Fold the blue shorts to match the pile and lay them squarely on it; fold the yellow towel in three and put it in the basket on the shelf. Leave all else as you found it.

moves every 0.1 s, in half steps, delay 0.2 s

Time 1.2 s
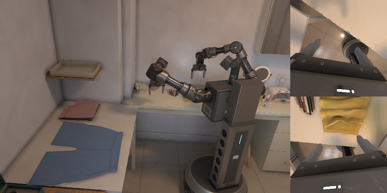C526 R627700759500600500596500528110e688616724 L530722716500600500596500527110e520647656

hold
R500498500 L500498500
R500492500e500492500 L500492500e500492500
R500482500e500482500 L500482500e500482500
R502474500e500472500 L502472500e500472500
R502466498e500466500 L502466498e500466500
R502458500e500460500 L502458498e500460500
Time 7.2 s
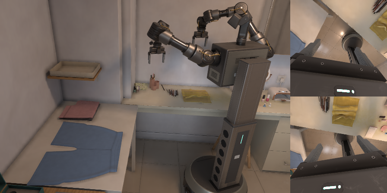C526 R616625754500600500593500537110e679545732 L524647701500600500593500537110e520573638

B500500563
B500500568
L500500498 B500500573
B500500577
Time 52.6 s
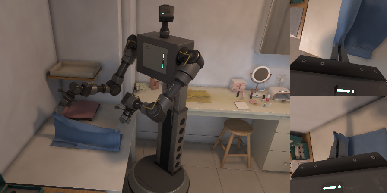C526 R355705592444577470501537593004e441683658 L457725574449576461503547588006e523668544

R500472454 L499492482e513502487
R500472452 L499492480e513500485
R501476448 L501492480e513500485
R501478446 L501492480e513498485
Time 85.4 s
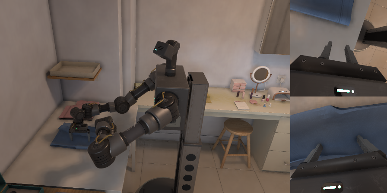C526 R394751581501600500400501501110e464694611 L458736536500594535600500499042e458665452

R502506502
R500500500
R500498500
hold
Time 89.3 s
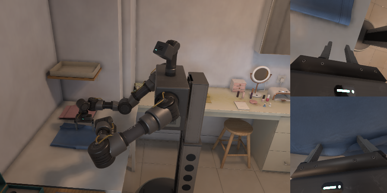C526 R395751612500600501400500501110e469704625 L458736536500594535600500499042e458665452

R491500518
R491500522
R489500521
R489500521
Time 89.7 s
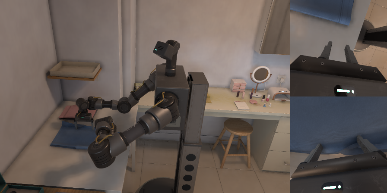C526 R393751616500600501400500501110e467702627 L458736536500594535600500499042e458665452

R489500523
R487498523
R487498523
R487498523
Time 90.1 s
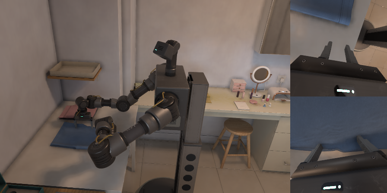C526 R391751620500600501400500501110e465700630 L458736536500594535600500499042e458665452

R487500523
R487498521
R487500519
R489500519
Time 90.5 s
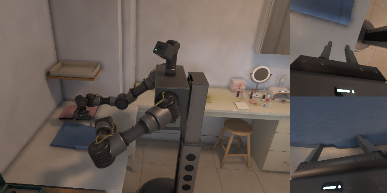C526 R388751625500600501400500501110e463698633 L458736536500594535600500499042e458665452

R487500519
R489500517
R491500516
R494498508
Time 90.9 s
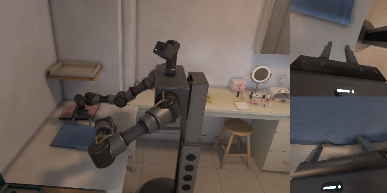C526 R385751629500600501400500501110e460695636 L458736536500594535600500499042e458665452

hold
hold
hold
hold
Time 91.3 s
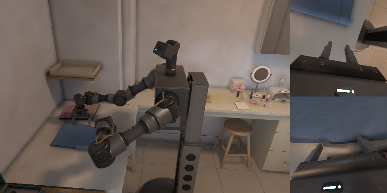C526 R384751630500600501400500501110e460694637 L458736536500594535600500499042e458665452

Re487482511
Re479468519
Re475460523
Re475456521
Re475452519
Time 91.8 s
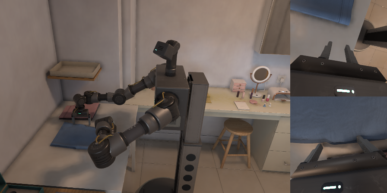C526 R384751630499600501400499501110e457689640 L458736536500594535600500499042e458665452

Re473446517
Re473444511
Re476446505
Re476444497
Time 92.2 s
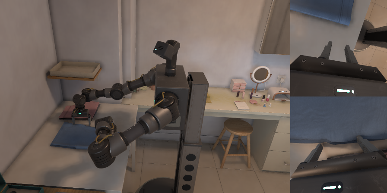C526 R384751629499600501400499501110e451679643 L458736536500594535600500499042e459665452

R502500500e477442487
Re479442479
R500496500500498500460e484446469 L500500500500500500509
R498488494500500504460e491470482
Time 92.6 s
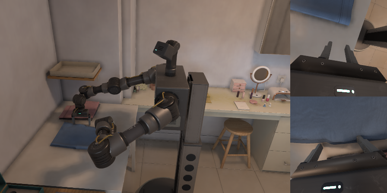C526 R385751630499600501400499501110e447668641 L458736536500594535600500499042e458665452

R501480486500500508460e502506508 L500500502
R505476480500500510460e510532535 L500498504
R511478481500500510467e516540545 L500498508
R509478480499500512500e514532541 L498500508
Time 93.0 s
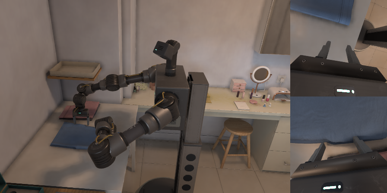C526 R384748628495600501400495501076e447667641 L458736536500594535600500499051e458665453

R505476482499500514500e514524541 L498500508
R495470484499500520500e508502550 L500500508
R507482484499500518500e505480562 L498500510
R523494487497498514500e509486565 L497500512
